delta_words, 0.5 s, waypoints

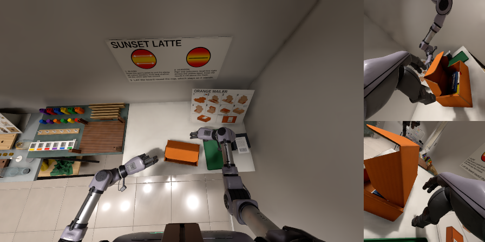R 111 861 203, -27 96 6, -94 -27 22, 82, tips 15 -2 124, 25 95 125, 5 95 126, -11 40 66, -27 37 59. L -179 763 47, 49 78 40, -77 60 -22, 70, tips 15 -4 125, 24 -89 125, 5 -89 126, -11 -40 66, -27 -38 60. Base. Camera 976, 0 93 36, 100 0 0

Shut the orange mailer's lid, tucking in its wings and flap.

R left 33 down 50 near 3 tipaway 0 open 1t500501501i500499500m500500500r500500500l500500500 L right 70 up 28 away 36 tipnear 33 cw 5 tipleft 1 open 1t500500500i500500500m500500500r500500500l500500499 B500500500
